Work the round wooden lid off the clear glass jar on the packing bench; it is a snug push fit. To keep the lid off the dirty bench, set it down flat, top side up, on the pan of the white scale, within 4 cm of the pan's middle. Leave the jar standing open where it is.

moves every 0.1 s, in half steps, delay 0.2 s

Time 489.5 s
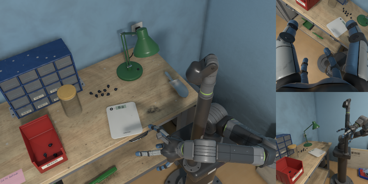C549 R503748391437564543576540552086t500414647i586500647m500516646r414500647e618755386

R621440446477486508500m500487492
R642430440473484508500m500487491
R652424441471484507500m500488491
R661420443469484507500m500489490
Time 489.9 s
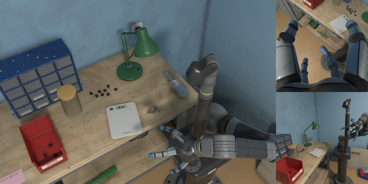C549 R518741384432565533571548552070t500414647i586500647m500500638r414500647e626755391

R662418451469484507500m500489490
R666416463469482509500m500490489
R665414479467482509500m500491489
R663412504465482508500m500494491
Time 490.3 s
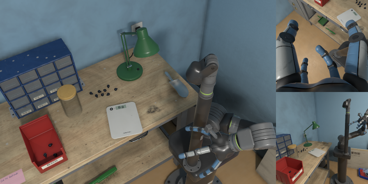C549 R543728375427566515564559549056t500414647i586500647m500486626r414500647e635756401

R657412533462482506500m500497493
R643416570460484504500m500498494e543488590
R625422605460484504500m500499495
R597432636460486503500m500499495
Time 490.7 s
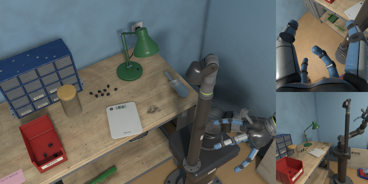C549 R568714375423563495556571543049t500414647i586500647m500479615r414500647e642755411

R571440659460488503500m500499495
R541450674462490500500m500500495
R516460682461490498500m500500495
R486470685463490496500m500500495e514488597
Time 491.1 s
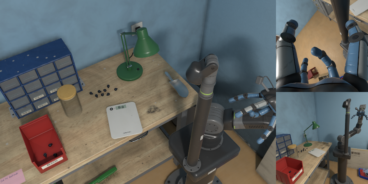C549 R584703395423559475551580530048t500414647i586500647m500478609r414500647e648755426

R457480681465492494500m500500495e505482594
R420488667466494491500m500500495e496472586
R388498648468496489500m500500495e484456551
R362508624472496488500m500501495e471436511
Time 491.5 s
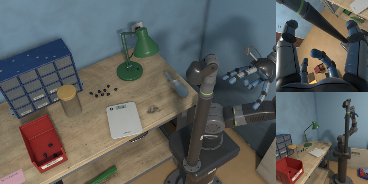C549 R582698423426553459552584516048t500414647i586500647m500478603r414500647e651753442

R344516602476498488500m500501495e459420486
R331524582480500489500m500501495e447408476
R323528568484504488500e436402478
R318532554488506490500
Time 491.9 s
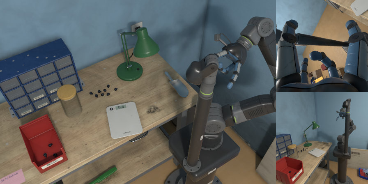C549 R561699443431551449557582504049t500414647i586500647m500479596r414500647e647745447

R316534542492506489500
R315538534496508490500
R314540526501510492500e410412523
R313542522503512491500e404418522
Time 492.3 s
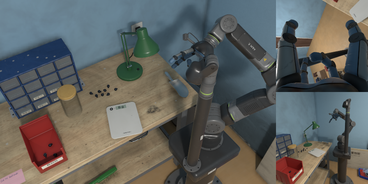C549 R532704451434552446563578498049t500414647i586500647m500480594r414500647e637729446

R315544518505514493500e396422519
R314546516509516494500e389428514
R316548516512518496500
R316550518516520497500
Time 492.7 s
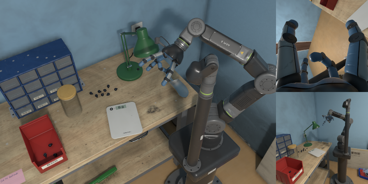C549 R503710455433556451567574495049t500414647i586500647m500480594r414500647e622715450

R319554521516520499500
R322560525518522499500
R325566531518524501500
R330570536521528503500
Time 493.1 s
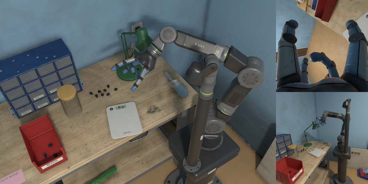C549 R474719459431561462568573494049t500414647i586500647m500480594r414500647e603705450

R333574544521530503500
R338578549521530505500
R341582554521532505500
R346586560521532507500
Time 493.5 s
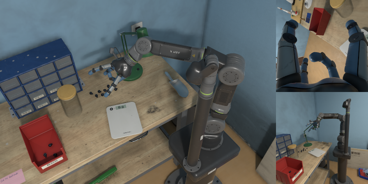C549 R447730465427565479567574492049t500414647i586500647m500480594r414500647e582701451

R351586565521532507500
R361584565519530507500e372524501
R374580561517528507500e378530487
R395568554515526508500e393532475
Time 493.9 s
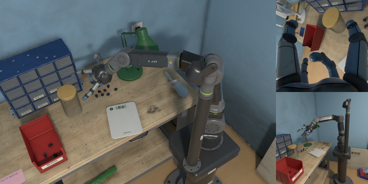C549 R423744476424565499564576489049t500414647i586500647m500480594r414500647e562701452

R418554542513520508500e412532472
R448532527509514507500
hold
hold
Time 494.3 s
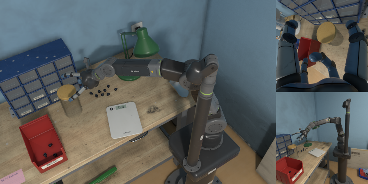C549 R407755485423562514561578487049t500414647i586500647m500480594r414500647e544706450

hold
hold
R498502500
R490514504
R479528509e470514493
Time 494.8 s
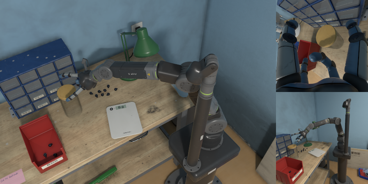C549 R405756486422561517559580487049t500414647i586500647m500480594r414500647e540708448

R464546516e452524490
R457558519e439534486
R454560518e440536490
R460554517500502500500e448532494
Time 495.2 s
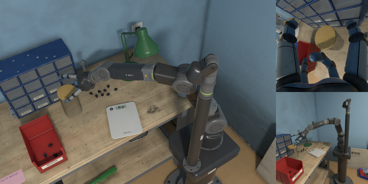C549 R401761487422561517559580487049t500414647i586500647m500480594r414500647e537709448

R469542511
R477530508
hold
hold
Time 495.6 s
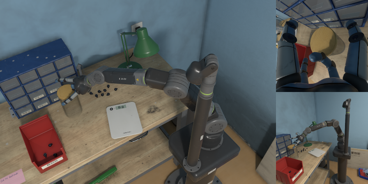C549 R395769490422561517559579487049t500414647i586500647m500480594r414500647e528714446

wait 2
Ri500500499r500500499
Ri489500503r511500503
Ri484500505r516500505
Ri484500504r516500504
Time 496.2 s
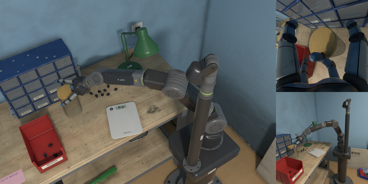C549 R394770490422561517559579487049t500414647i585500647m500480594r415500647e526716447

Ri484500503r516500503
Ri484500502r516500502
Ri484500502r516500502
Ri484500501r516500501
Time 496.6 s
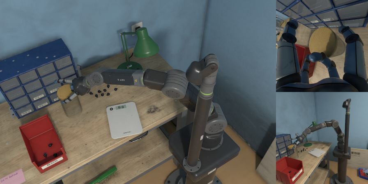C549 R394770490422561517559579487049t500414647i566500651m500480594r434500651e527716447

Ri485500500r515500500
Ri484500499r515500499
Ri484500499r516500499
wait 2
R500500498501500506500
R500496500501500508500
R500494500500500500500
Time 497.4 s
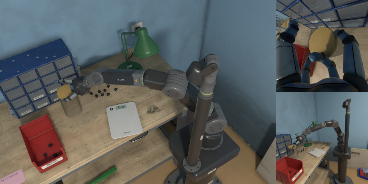C549 R394770490422561517559579487049t500414647i555500653m500480594r447500653e527716447

R498492500498500488500
R498492500499500492500
R500496500501500504500
R502498500501500508500
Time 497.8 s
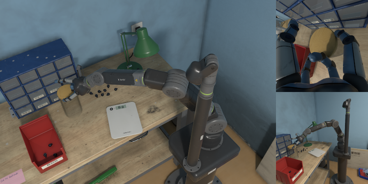C549 R394770490422560517559580487049t500414647i555501653m500480594r447501653e527716447

R502500500500500502500
hold
R500500500
hold
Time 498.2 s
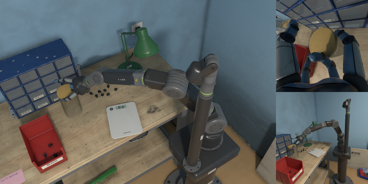C549 R394769490422560517558580487049t500414647i555501653m500480594r447500653e527715447

hold
R500488500
R502474500
R515456495500498500500
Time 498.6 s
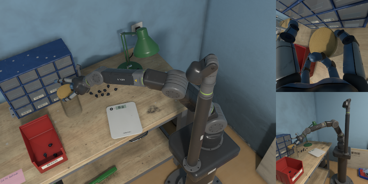C549 R394769490422561517559579487049t500414647i555501653m500480594r447500653e527716446

R535446490500496500500e536478486
R568452483500490498500
R597466472500482498500
R620486466500478498500
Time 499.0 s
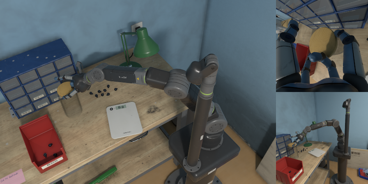C549 R397763489422561516559579487049t500414647i555500653m500480594r447500653e529714446

R630502463500474498500
R633514460500474498500
R634522462500472498500
R634524462500472498500
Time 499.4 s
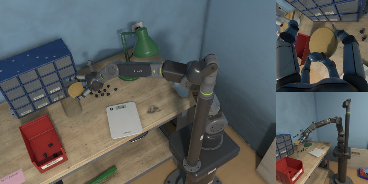C549 R415761484421561507561579494049t500414647i555500653m500480594r447500653e546705447

R632526462500472498500
R632528462500474498500
R630532463500474498500
R626544465500474498500
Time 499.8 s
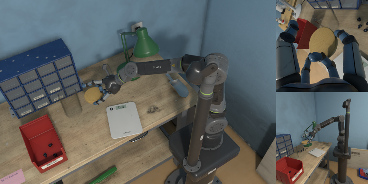C549 R436764478421561496561579503049t500414647i555500653m500480594r447500653e566701452

R618560468498472500500
R605580471498472500500
R589598475498472502500
R568614481498474502500e509508543
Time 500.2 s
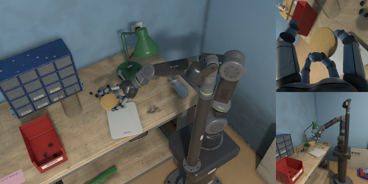C549 R456771472423561484560579512049t500414647i555500653m500480594r447500653e585701457

R548624486498474502500e468500538
R529618491498474502500e424492517
R515604495500474502500e383486477
R506580501500478502500e367486443
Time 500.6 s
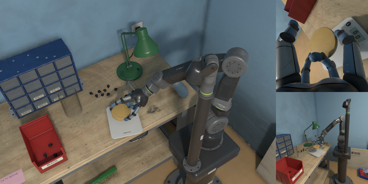C549 R466789469425560472557580519049t500414647i555500653m500480594r447500653e589703463

R503556504501484504500
R499530504
R499512504502496502500
hold
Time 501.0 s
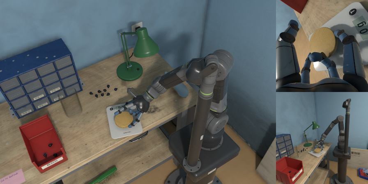C549 R468802468428559464553581525049t500414647i555500653m500480594r447500653e571701458

R500500500
hold
hold
R500504500
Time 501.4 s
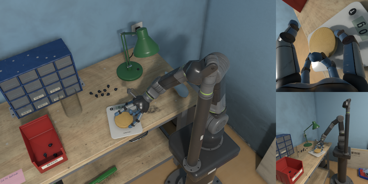C549 R468802468428559464552581527049t500414647i555500653m500480594r447500653e566701454

R500508500
R500512500
R500514500
R500516500
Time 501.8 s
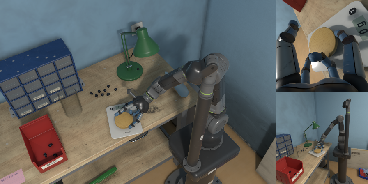C549 R468803468428559464553581527049t500414647i555500653m500480594r447500653e565701453

R500516500
R500514500
R500498500
hold
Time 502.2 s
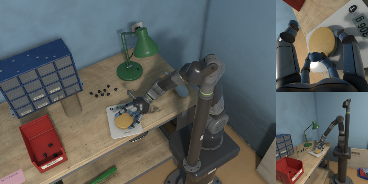C549 R468805468428559463552581527049t500414647i554498653m500480594r447498653e560702450

hold
hold
R500498500
hold
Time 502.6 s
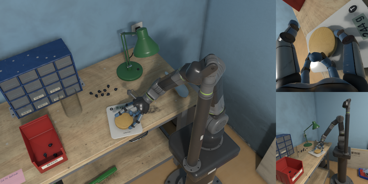C549 R468805468428559464553581527049t500414647i554500653m500480594r446499653e560701450

Ri514500499r486500499
Ri516499498r484500498
Ri516499498r484499498
Ri515500497r485500497
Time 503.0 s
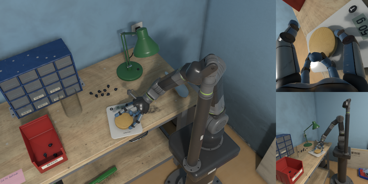C549 R468805468428559464553581527049t500414647i558500653m500480594r442500653e561701450

Ri509500497r491500497
Ri506501497r494501497
Ri504501497r496501497
Ri502500498r498500498
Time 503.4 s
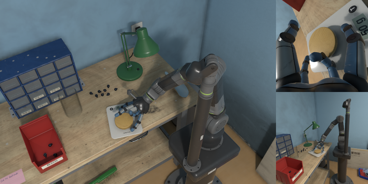C549 R468805468428559464553581527049t500414647i575499649m500480594r426499649e561701450

Ri500500499
Ri499500499r500500499
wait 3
R502486498
R505472493
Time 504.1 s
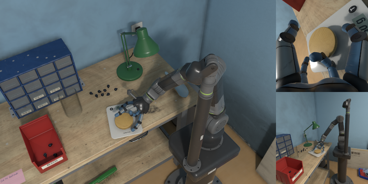C549 R468805468428559464553581527049t500414647i576500647m500480594r424500647e561701450

R508452489498500498500e615500581
R512438484497498496500
R513420482499500494500
R519408479499500494500
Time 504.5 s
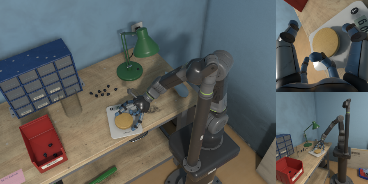C549 R469800467428559463553581526049t500414647i576500647m500480594r424500647e570701457

R520404474501500494500
R524410472501500492500
R522422472499500492500
R520438474499500492500
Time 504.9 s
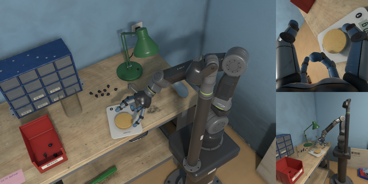C549 R472787464430561462555579526049t500414647i576500647m500480594r424500647e590703465

R514460484
R507478491499500496500
R503494495
hold
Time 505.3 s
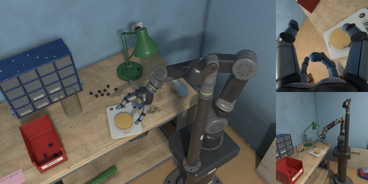C549 R475777460433564463558577526049t500414647i576500647m500480594r424500647e599705461

hold
hold
hold
hold
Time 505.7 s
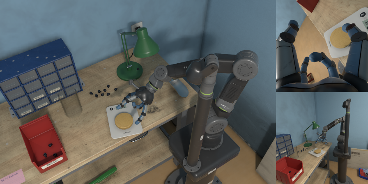C549 R475777459433564462559577526049t500414647i576500647m500480594r424500647e600705461

hold
hold
hold
hold
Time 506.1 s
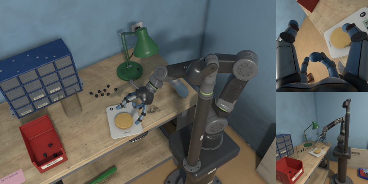C549 R475777459433564462559577526049t500414647i576500647m500480594r424500647e600705461

done
